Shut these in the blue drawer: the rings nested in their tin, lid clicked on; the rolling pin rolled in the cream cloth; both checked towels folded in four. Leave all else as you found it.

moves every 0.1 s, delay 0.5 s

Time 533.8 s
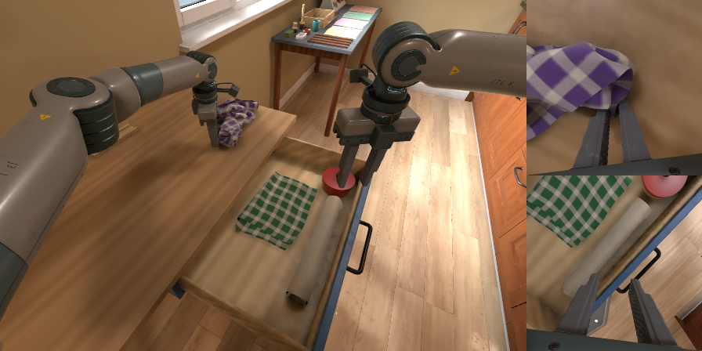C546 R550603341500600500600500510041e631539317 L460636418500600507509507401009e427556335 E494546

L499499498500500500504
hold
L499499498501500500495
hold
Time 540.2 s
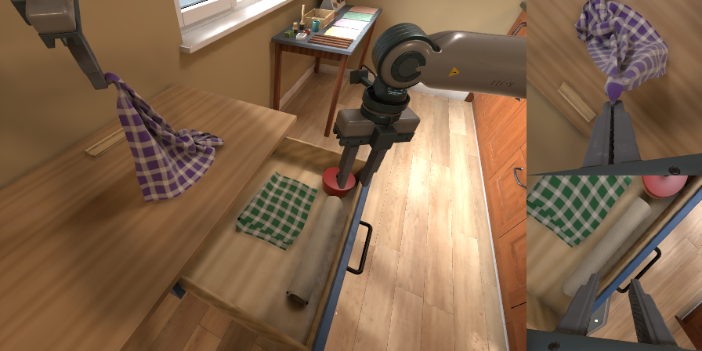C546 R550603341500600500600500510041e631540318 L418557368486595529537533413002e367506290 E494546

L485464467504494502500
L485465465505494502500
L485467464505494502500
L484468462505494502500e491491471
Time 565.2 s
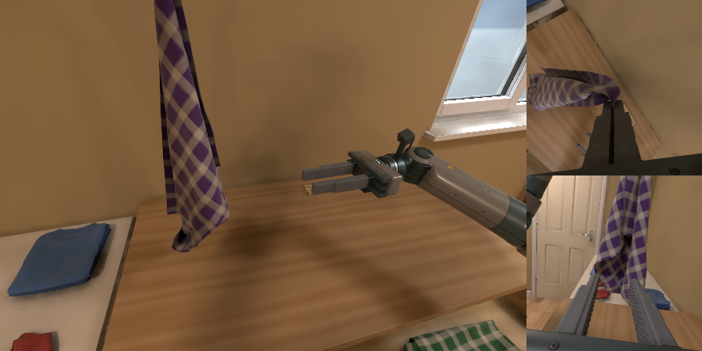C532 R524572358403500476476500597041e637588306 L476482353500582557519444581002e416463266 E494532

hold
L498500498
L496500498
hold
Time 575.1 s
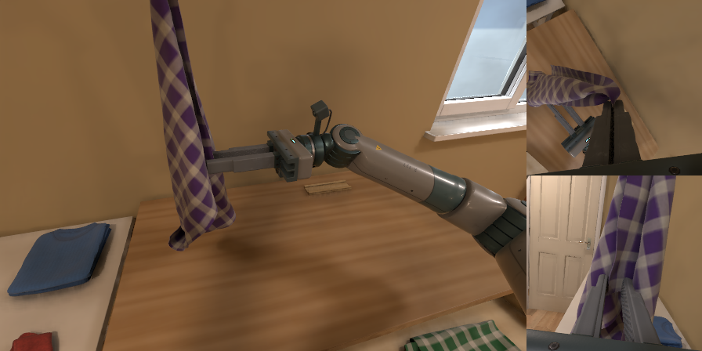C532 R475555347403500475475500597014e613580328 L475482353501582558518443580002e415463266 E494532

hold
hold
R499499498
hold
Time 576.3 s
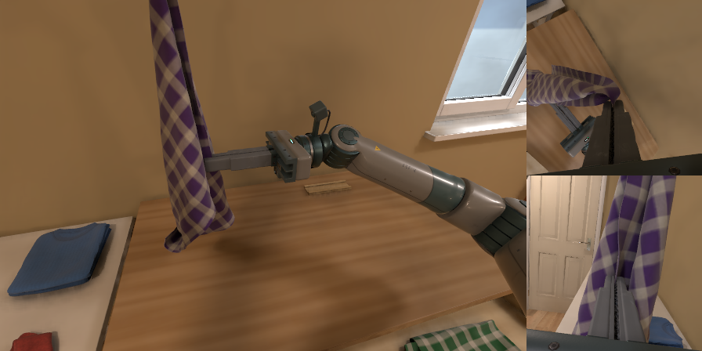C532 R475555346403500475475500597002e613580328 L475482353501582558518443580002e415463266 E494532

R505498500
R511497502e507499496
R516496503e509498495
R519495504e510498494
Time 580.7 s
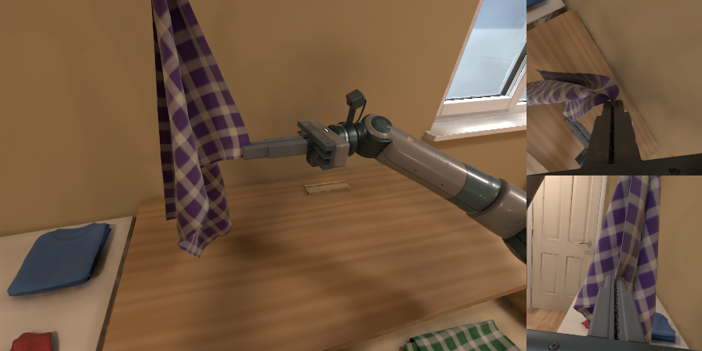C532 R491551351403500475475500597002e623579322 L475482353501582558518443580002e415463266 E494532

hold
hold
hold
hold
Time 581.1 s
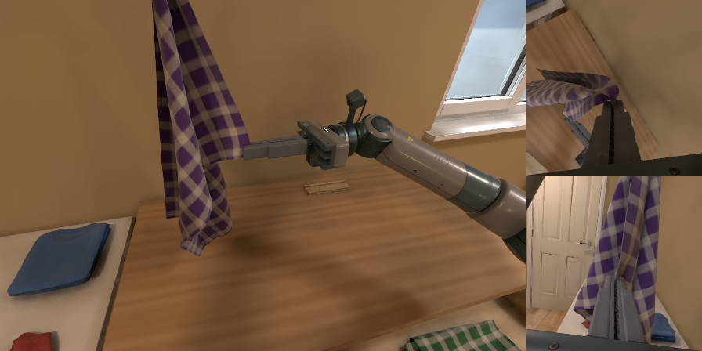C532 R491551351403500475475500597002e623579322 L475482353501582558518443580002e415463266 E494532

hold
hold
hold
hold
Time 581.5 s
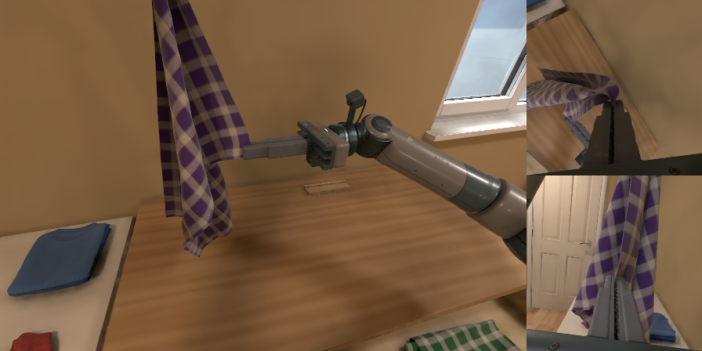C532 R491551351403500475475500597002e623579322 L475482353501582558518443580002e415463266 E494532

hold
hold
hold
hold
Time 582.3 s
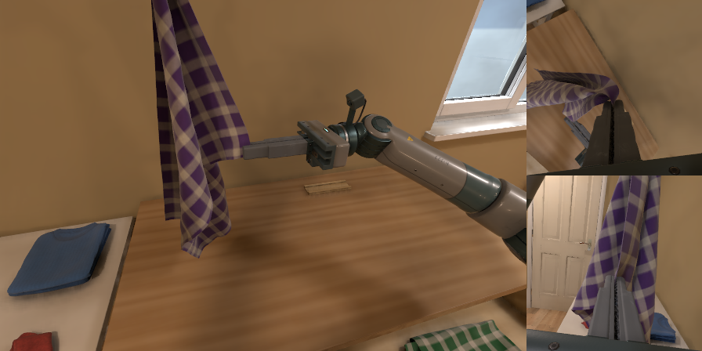C532 R491551351403500475475500597002e623579322 L475482353501582558518443580002e415463266 E494532

R502494499502501496500 L495499495
R504492499502501494500 L494499494498499500500
R505491499503501493500 L493500493
R506489499503502491500 L492500492498500500500
R507487499504502489500 L490500491497499500500
R508485498505502487500 L489500489497499500500
R509483498505503486500 L488500488497499501500
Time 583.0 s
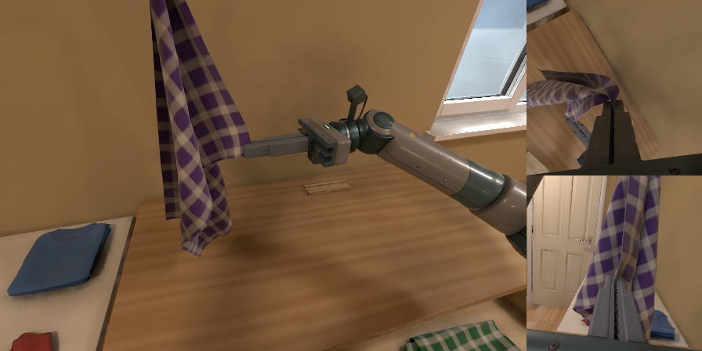C532 R492550351403504476476499597002e623576322 L475482352500582557518444581002e415463265 E494532

R510482499505503486500 L488501488497499501500
R511482499505503485500 L487501487496499501500
R511482499506503485500 L487501488496499500500
R510482498506503485500e499457496 L487501488496499500500
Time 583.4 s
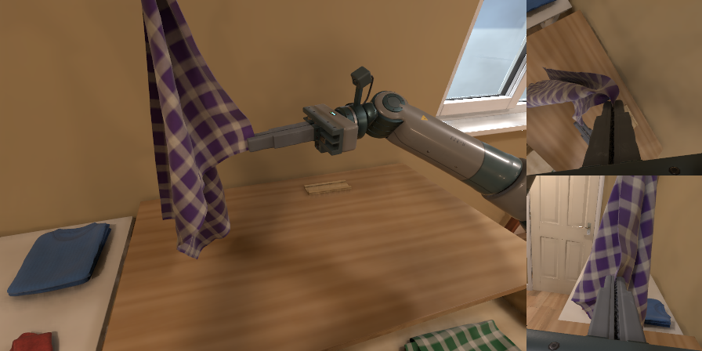C532 R494547351404514477477499597002e625569322 L472482350500584555517446582002e413463265 E494532

R510482498506503485500 L487502488496499500500
R510481498506503485500 L487502487496499500500
R510481497506503485500 L487503487496499500500
R509481497505503485500 L487503487496499500500
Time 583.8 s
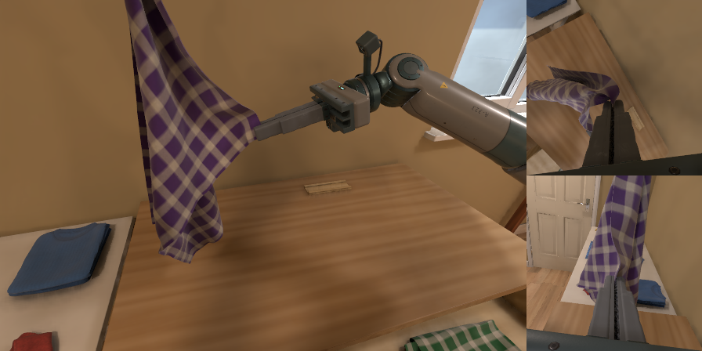C532 R498541351406530481480497598002e626556321 L469482347499586552517449584002e411463264 E494532

R509481497505503485500 L488504488497499501500
R509481497505503485500 L488504488497499501500
R509481497506503485500 L488505488496499501500
R509481496506503485500 L488505488496499500500
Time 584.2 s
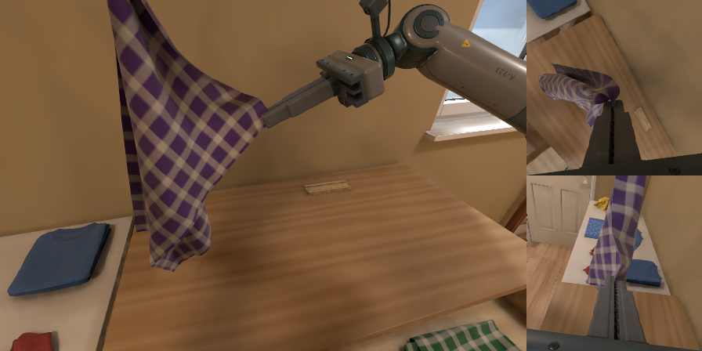C532 R502535351413548487482493598002e626540320 L464483343498588547516453587002e408464263 E494532

R508481496506503485500 L489506488496499500500
R507481496506503485500 L489506488496498500500
R507480495506503485500 L489507488496498500500
R507480495506503485500 L489507489496499500500
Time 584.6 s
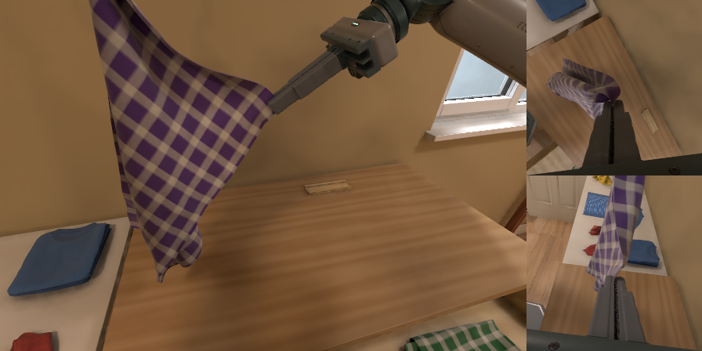C532 R505530350421560492484491598002e623531319 L461485340497589545516456589002e406464261 E494532

R508480495505503485500 L490508489496499500500
R507480494505503485500 L490508489
R507480494506503485500 L490509489496499501500
R507480494506503485500 L490508489496499501500
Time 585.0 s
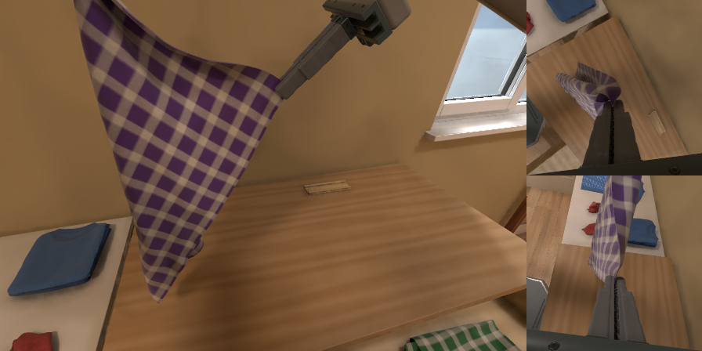C532 R508523349433574500485487598002e618517317 L457487336496592540514461591002e403465260 E494532

R507481494506503485500e477467490 L490508489496499501500
R507481494506503485500e476467489 L491509490497499500500
R506480494506503485500e475468489 L491510490497499500500
R507480494506503485500e475471489 L491510490496499500500
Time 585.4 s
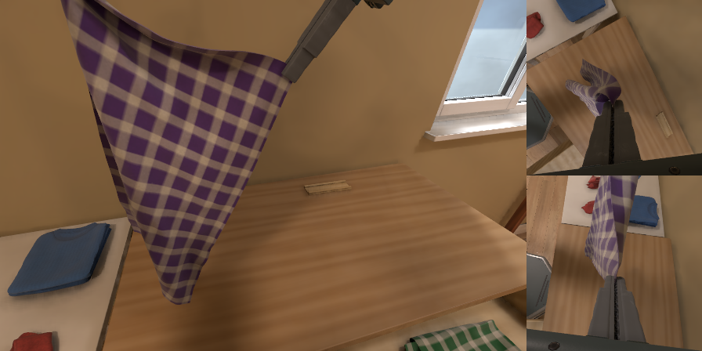C532 R510517348446584506486484598002e611506315 L454490333496593537513464592002e400466259 E494532

R507480494505503485500e474472489 L491509489496499500500
R507481494505503485500e474473488 L491509490496499500500
R506482495505502486500e476472484 L492508490497499501500
R506483494505502487500e479472480 L492508491497499501500
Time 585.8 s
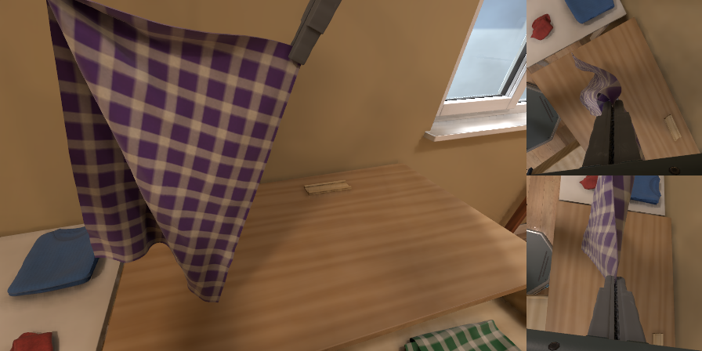C532 R513511346462591513486480597002e604496311 L451493331495594533512468594002e397467259 E494532

R505485495505502489500e482474480 L494507492497499501500
R505486495504502490500e484478481 L495506493497499500500
R504489496504502492500e486482484 L496505494
R504491497503501493500e489485487 L496504495
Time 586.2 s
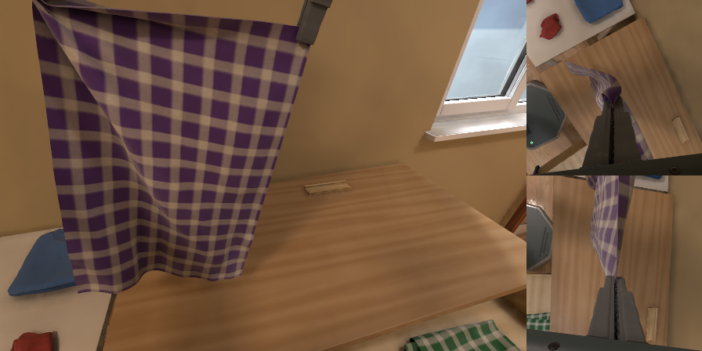C532 R515505345477596519485478596002e597487307 L448496328494596529511472595002e394468258 E494532

R503494498502501495500e492490491 L497502496499499500500
R503495498
R503497499501501498500
L500499498
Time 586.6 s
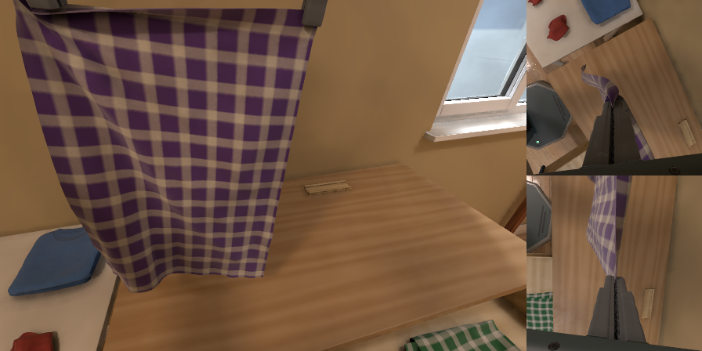C532 R516501344488597523485475596002e592481302 L447499326494596526511475596002e393469258 E494532

hold
R501500499
hold
hold
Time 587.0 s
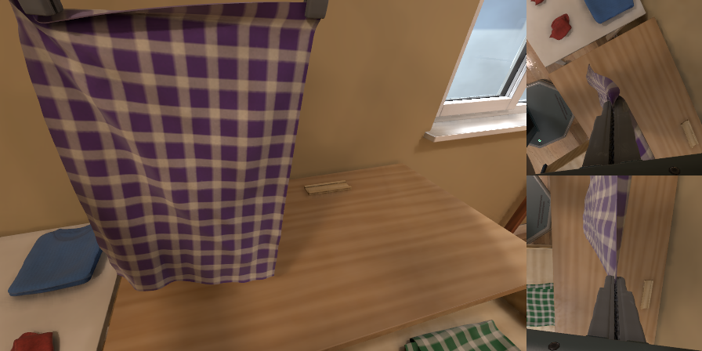C532 R517500344493597525484474595002e590477298 L446500325494597525510475596002e392469258 E494532

hold
hold
hold
hold
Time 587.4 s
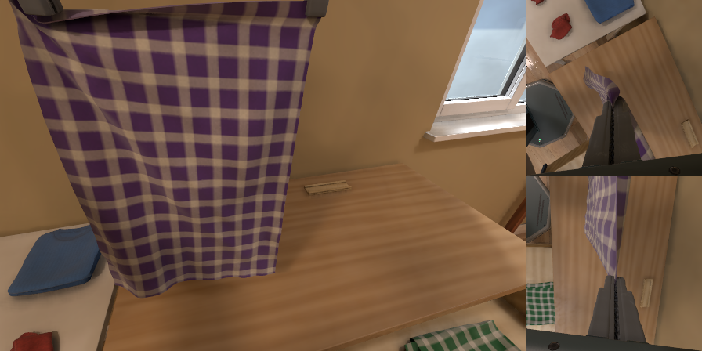C532 R517500344494597525484474595002e589476298 L446500325494597525510476596002e391469258 E494532

hold
hold
hold
hold
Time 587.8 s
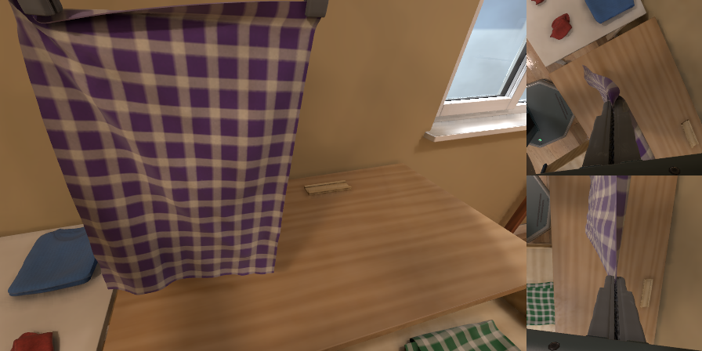C532 R517500344494597525484474595002e589476298 L446500325494597525510476596002e391469258 E494532

hold
hold
hold
hold
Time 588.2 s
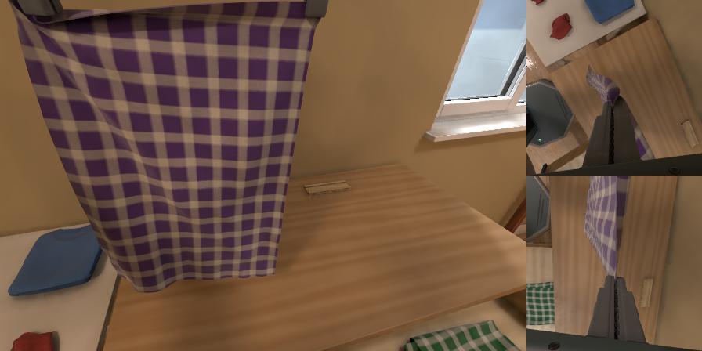C532 R517500344494597525484474595002e589476298 L446500325494597525510476596002e391469258 E494532

hold
hold
hold
hold
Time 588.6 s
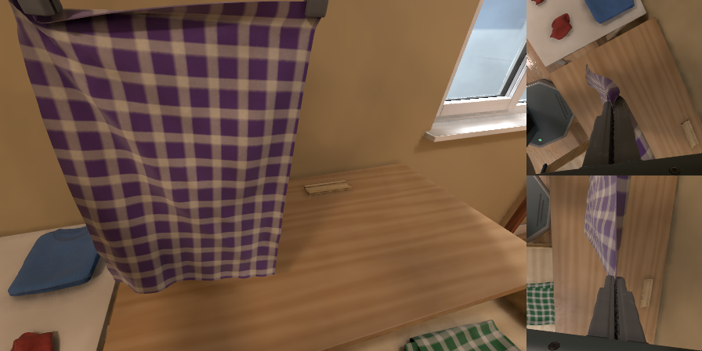C532 R517500344494597525484474595002e589476298 L446500325494597525510476596002e391469258 E494532

hold
hold
R502500498 L500500498
R502501498 L500500497500500501500
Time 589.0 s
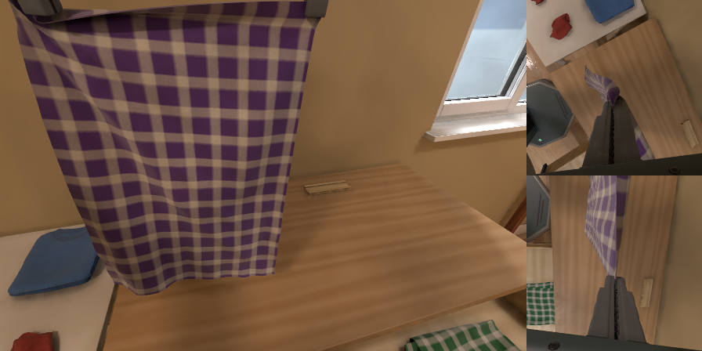C532 R517500344494597525484474595002e589476298 L446500325494597525510476596002e391469258 E494532

R503502497 L501502496
R504504495 L502503495
R505505494 L503505493
R506507492 L504506492
R507509491 L505508490
R508511489 L505510489
R509513488 L506512487
R510514486 L507514486
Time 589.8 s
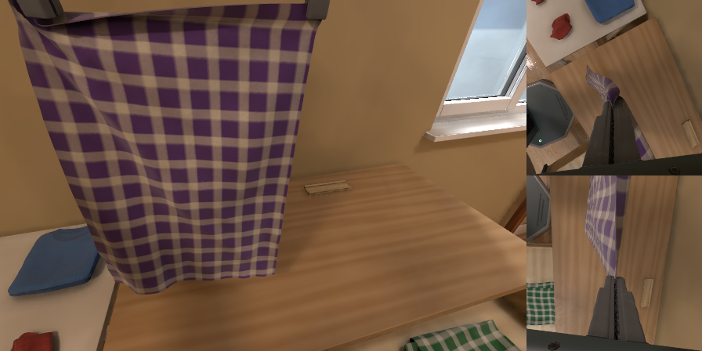C532 R517500343494597525484474595002e590476298 L446500325494597525510476596002e391469257 E494532

R511516485 L509516484e498500493
R512518483 L510518483500501501500e498499493
R513521483 L511520483e497500495
R514523483 L511522483e494504503
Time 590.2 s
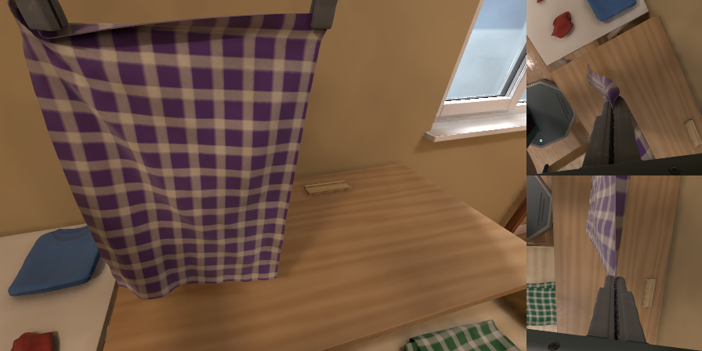C532 R519504340494596526484474595002e595478297 L448504322494597525511476596002e390470256 E494532

R513526486 L511525485499500500500e492508510
R512527490 L510527489499500500500e493508512
R508528498 L506527498
R505527506 L502526506
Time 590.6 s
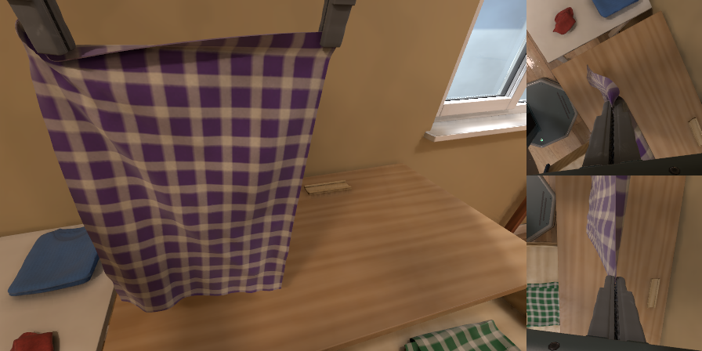C532 R522509336494596526484474595002e601480296 L451509317494596525511475596002e389469253 E494532

R500525514e504511511 L498524514
R497521521e499509513 L495521520500501501500
R495518525e495508514 L493517524
R494515527 L492515526
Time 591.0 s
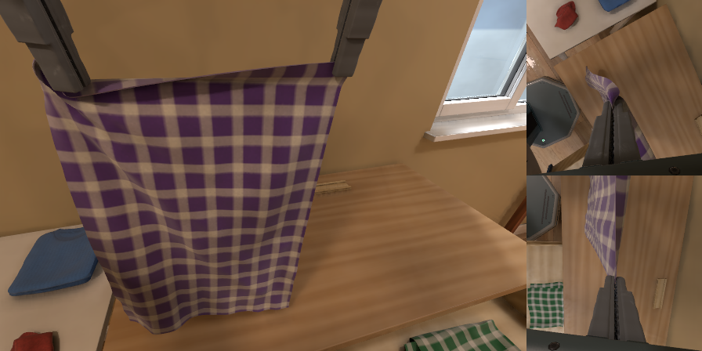C532 R525517332494596526484474595002e607483296 L455517314494597525512476596002e387472256 E494532

R493514527 L491513527
R493513528 L491512528
R493512528 L491512528
R493512529 L491512528
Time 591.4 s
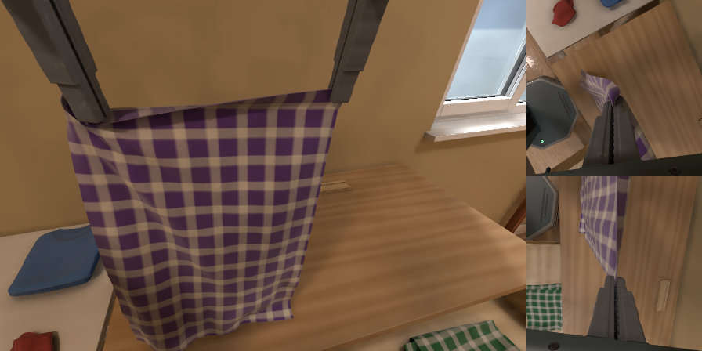C532 R525525337494597525484474595002e607486299 L455525318494597525513476596002e386474261 E494532

R493512528 L491512528500500501500
R493513528 L491513528500501501500
R494514527e489508514 L491513527
R494515527e490509514 L492514527
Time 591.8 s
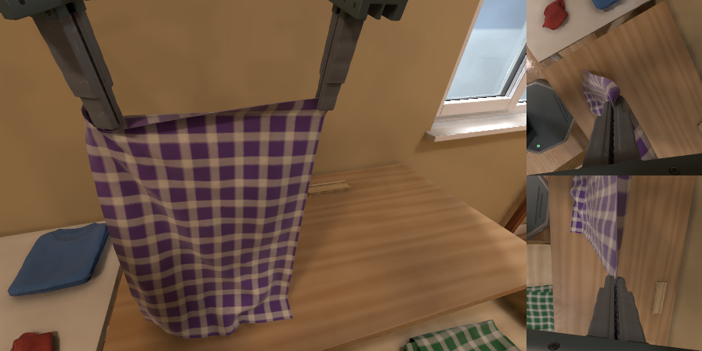C532 R523530346494597525484474595002e604489304 L452530327494597525513476596002e385477266 E494532

R494516526e490509514 L492515526
R494517526e490511515 L492516526
R494519526e490512515 L492518525
R494519525e490512515 L492519525
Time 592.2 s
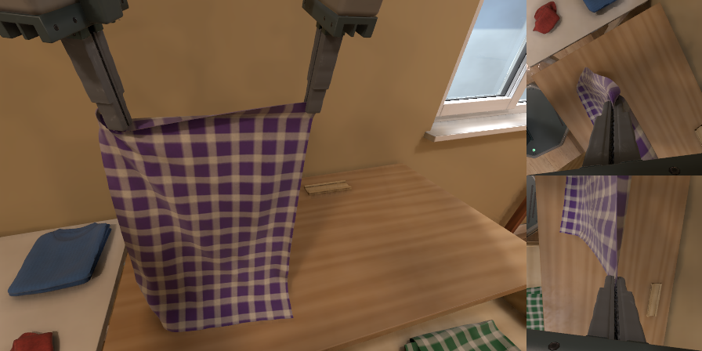C532 R521534355494597525484475595002e601491309 L450534337494597524514477596002e385480272 E494532

R494520524e490513515 L492519524501501501500
R495520524e490513515 L492519524
R495521523e490513515 L492520523
R495521524e490514515 L493521523
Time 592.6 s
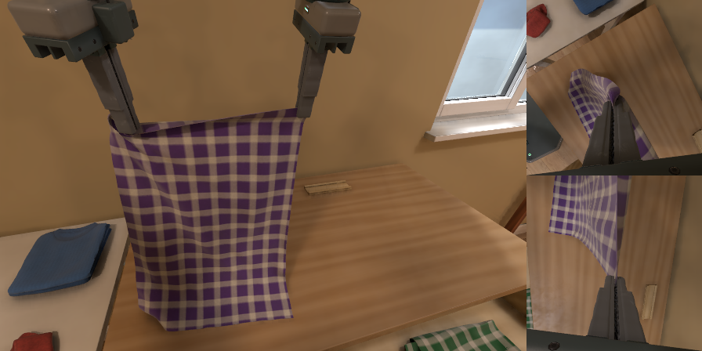C532 R518539364494597525484474595002e598494313 L448539345494597524514477596002e385483277 E494532

R495521523e490514514 L493521523500500501500
R495521523e489514514 L493521523
R495521523e489514514 L493520523
R495522523e489515514 L493521522
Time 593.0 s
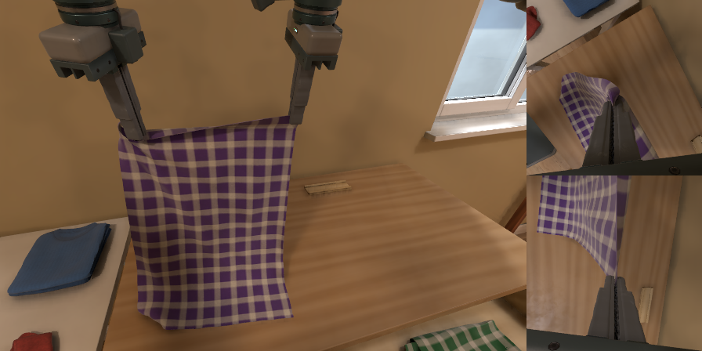C532 R516545372494597525484474595002e595498318 L445545353494597525515476596002e385486282 E494532

R495522523e488515514 L493521522
R495522523 L493521523500501501500
R495522522 L493521523
R495522522 L492521523
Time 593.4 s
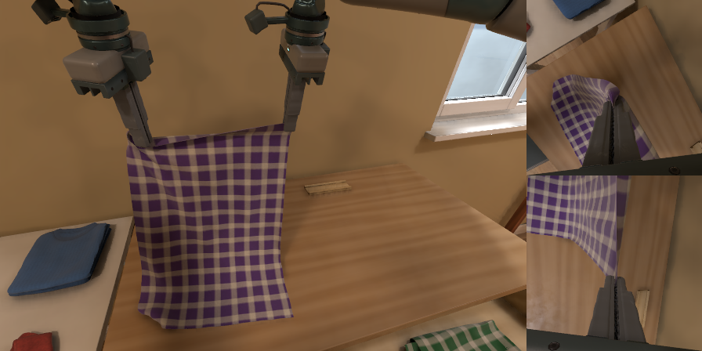C532 R515551378494597525484474595002e592500321 L444552360494597525516477596002e385489286 E494532

R495522523 L493521522
R495522522 L493521522501500500500
R495522522 L493521522
R495522522 L492521522501501501500
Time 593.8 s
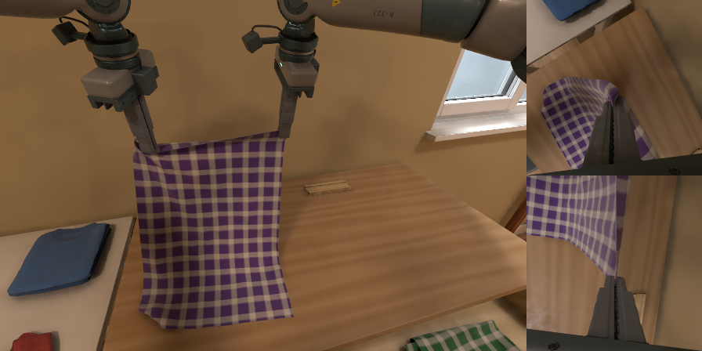C532 R512559387494597525484474595002e588506326 L442560369494597524516477596002e386494292 E494532

R495522522 L493521522
R495522522 L493521522e507513516
R495521521 L493521521
R496520520 L494519520
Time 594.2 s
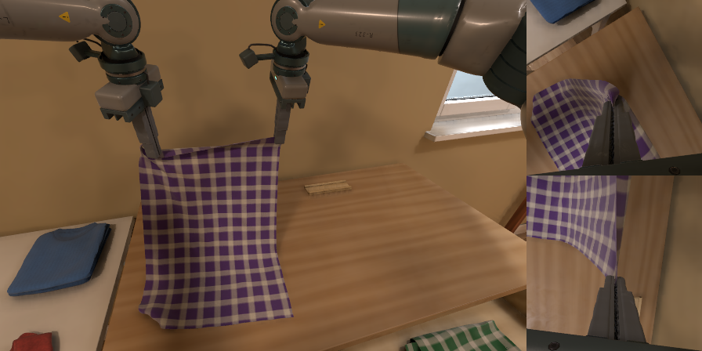C532 R511565393494597525484475595002e585509329 L440566375494597524517477596002e387498296 E494532

R496519518 L494518518
R497517517 L495516516
R498515515 L495514514
R498513513 L496512513
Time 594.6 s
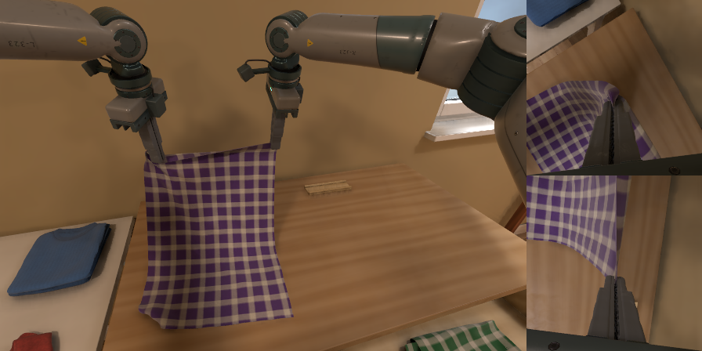C532 R509574402494597525484475595002e580515333 L438574383494597525518477596002e388503301 E494532

R498511511 L496510511500501501500
R499510509 L496509509
R499508508 L497507508
R500506506 L498505506
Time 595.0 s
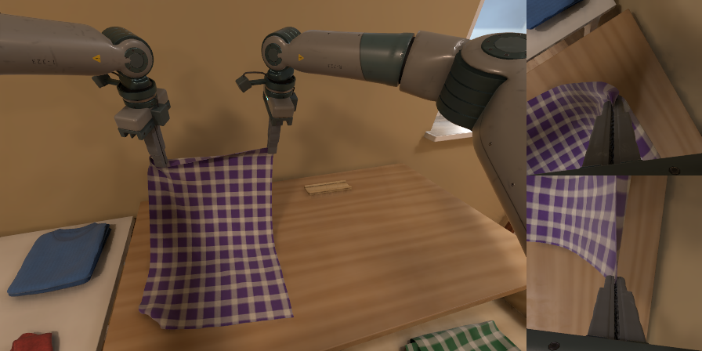C532 R507580408494597525484474595002e576520335 L436580389494597525518477596002e389507305 E494532

R500505504 L498504504
hold
hold
hold
